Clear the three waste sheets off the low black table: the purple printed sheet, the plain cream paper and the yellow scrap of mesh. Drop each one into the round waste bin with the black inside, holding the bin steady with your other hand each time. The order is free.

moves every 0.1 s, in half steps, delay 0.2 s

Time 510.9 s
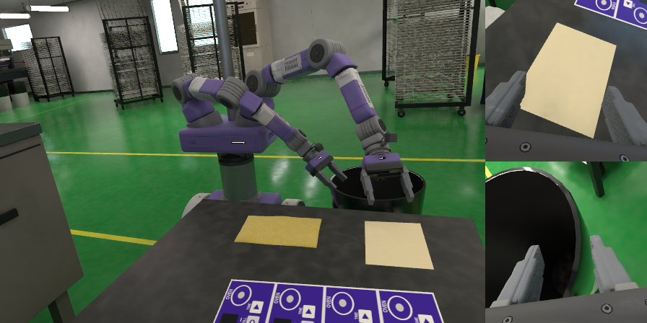C519 R572638556558567454424524439047e483548584 L582612462495560420400500506088e564522556

R513538474500494500500 L499552476
R512532479 L500546484
R511524483500496500500 L499538492
R506512492 L500520497
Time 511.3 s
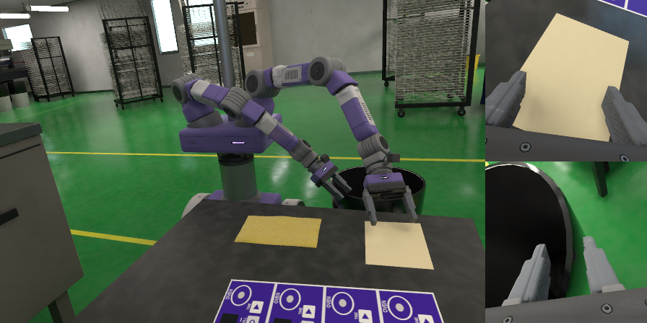C519 R576647550560567456427524436040e485558587 L581623455496560420400500505088e562535551

R501504496
hold
hold
hold
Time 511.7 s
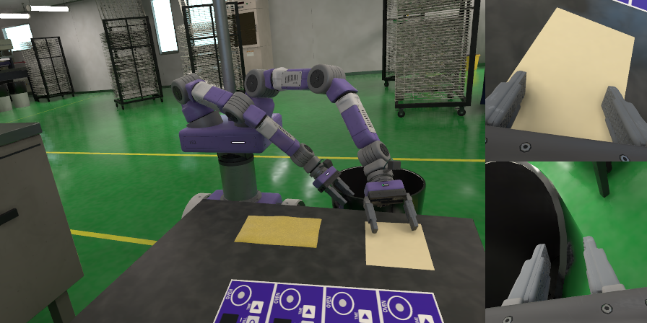C519 R577650548561567458428524435040e487562589 L581626453496559419400500505088e562540550

hold
R501502498 L500516503503498500500
R501504498
L500516503503500500500
hold
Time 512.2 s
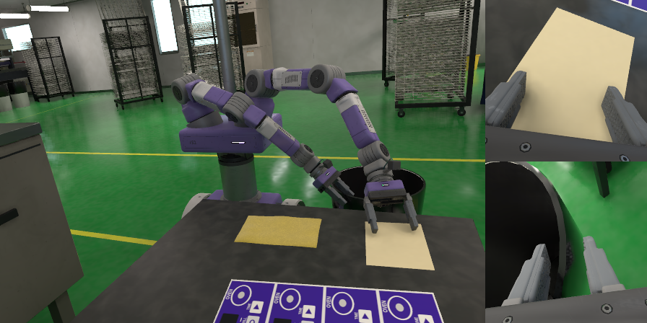C519 R577650548561567457428524435040e487562589 L581626453496559419400500505088e562540550

hold
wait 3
R500502500500500500497 L499516504503500500490
L499516504503500500490
L499516504503500500490
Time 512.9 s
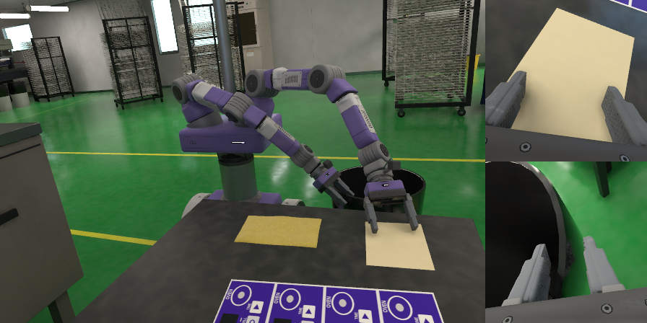C519 R577650548561567457428524435040e487563590 L581626453496559419400500505088e562540550

R501500498
R501500498500500500497 L502516504506498499490
L502516504506498499490
R500502500500500500497 L499516504503500500490
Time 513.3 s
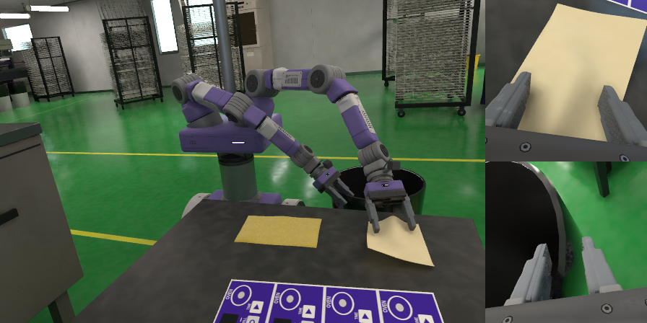C519 R577650548561567457428524435037e487563589 L581626453496558419400500505078e562540550

L499516504503500500490
R501502498502500501497 L501516506504500501490
L501516506506500499490
R500500497500500500497 L501516506503500500490
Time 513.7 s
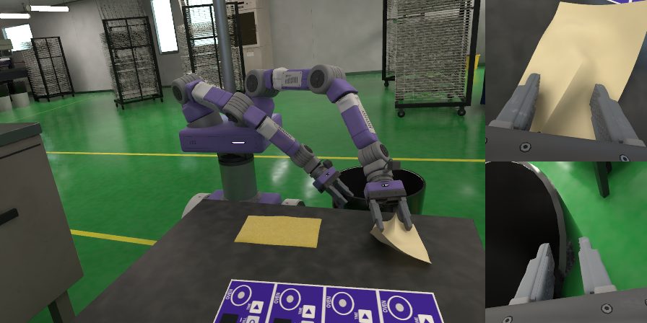C519 R577650548561567457428524435031e487563589 L581626453496558419400500505059e562540550

L499516504503500500490
R498502499500500500497 L501516506503500500490
L499516504506500499490
R497504498500500500497 L499516504506498499490
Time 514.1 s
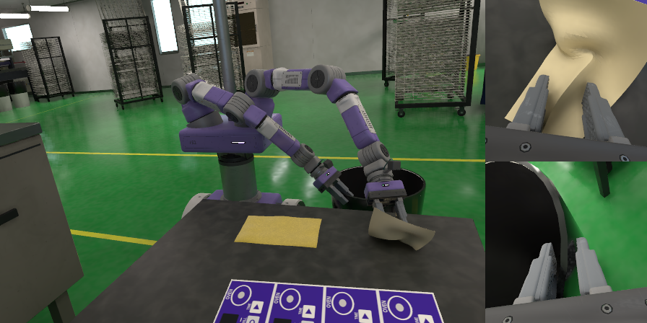C519 R578650548561567458428524435025e487562590 L581626453496558419400500505040e562540550

L499516504503498500490
R497504498499500502497 L501516506503500500490
L501516506504500501490
R500504497500500500500 L502516504506500499493
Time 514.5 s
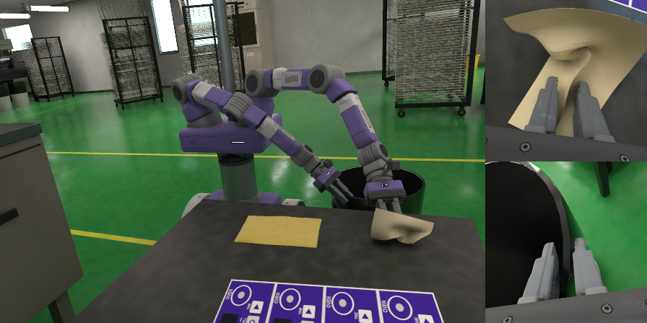C519 R578650548561567458428524435020e487562590 L581626453496558419400500504022e562540550

R500504497500500500497 L501516506504500498494
hold
hold
R499506502501498498497
